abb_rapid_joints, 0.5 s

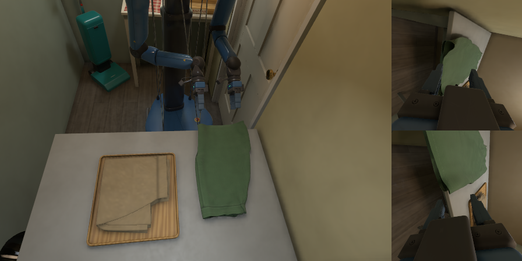R joints -53 -13 112 -51 -75 -22, 423 -37 92, 81 -17 -56, 55 -12 83, 60. L joints -8 -24 120 6 -39 83, 463 149 92, 81 -18 -56, 54 -12 83, 60. Torso joints 685. Base. Camera 1063 -387 937, -50 27 -82, 34 93 10
T_ROB_R: MoveAbsJ [-53.2,-13.4,111.8,-51.1,-74.9,-21.6], vmax, fine, tool0;
T_ROB_R: g_MoveTo 60.3;
T_ROB_L: MoveAbsJ [-7.6,-24.4,119.7,6.2,-39.4,82.6], vmax, fine, tool0;
T_ROB_L: g_MoveTo 60.4;
Set_torso [685.4];
Set_base [0.0,0.0,0.0];

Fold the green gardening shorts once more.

T_ROB_R: MoveAbsJ [-54.4,-11.3,101.9,-54.9,-71.0,-13.4], vmax, fine, tool0;
T_ROB_R: g_MoveTo 76.0;
T_ROB_L: MoveAbsJ [-5.5,-22.9,110.8,11.3,-31.1,76.7], vmax, fine, tool0;
T_ROB_L: g_MoveTo 76.6;
Set_base [0.2,-0.1,0.0];
